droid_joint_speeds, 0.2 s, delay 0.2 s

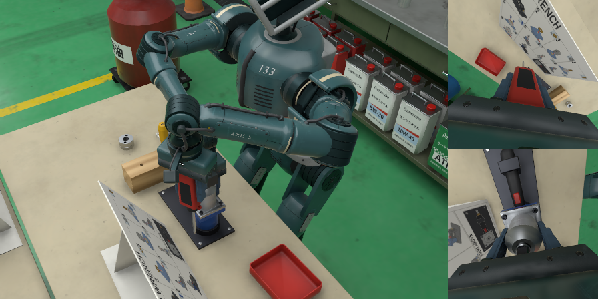R joints 105 -11 -108 83 -72 72 -1, 366 137 134, -1 -1 -100, -100 0 1, 58. L joints 127 45 -107 77 114 -106 61, 488 299 372, -3 -1 -100, 49 -87 0, 42. Torso joints 403. Base. Camera 808 954 1163, -39 -62 -68, -85 53 -1

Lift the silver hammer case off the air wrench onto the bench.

[0.01, 0.01, 0.02, 0.01, 0.01, 0.02, 0.00, 0.61, 0.00, 0.00, 0.00, -0.01, 0.00, 0.00, 0.00, 0.76, 0.000, 0.000, 0.000, 0.00]
